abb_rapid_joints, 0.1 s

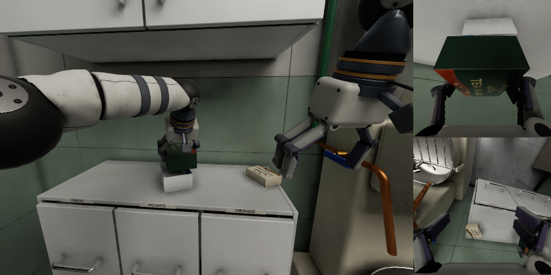R joints 157 35 71 91 -57 -91 39, 402 -153 1135, 30 7 -95, -23 97 0, 120. L joints 140 5 50 50 -73 -71 60, 625 152 1082, 58 25 -78, -40 92 0, 88. Torso joints 428. Camera 114 9 1249, 97 10 -22, 10 -100 0
T_ROB_R: MoveAbsJ [157.1,34.8,70.9,90.7,-56.9,-90.5,39.0], vmax, fine, tool0;
T_ROB_R: g_MoveTo 119.9;
T_ROB_L: MoveAbsJ [139.6,4.5,50.1,49.7,-72.6,-71.1,60.4], vmax, fine, tool0;
T_ROB_L: g_MoveTo 87.7;
Set_torso [428.4];

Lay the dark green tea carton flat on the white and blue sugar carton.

T_ROB_R: MoveAbsJ [157.0,34.9,70.8,90.8,-57.0,-90.5,39.0], vmax, fine, tool0;
T_ROB_R: g_MoveTo 120.0;
T_ROB_L: MoveAbsJ [138.7,6.6,51.7,50.5,-75.4,-71.6,61.0], vmax, fine, tool0;
T_ROB_L: g_MoveTo 82.0;
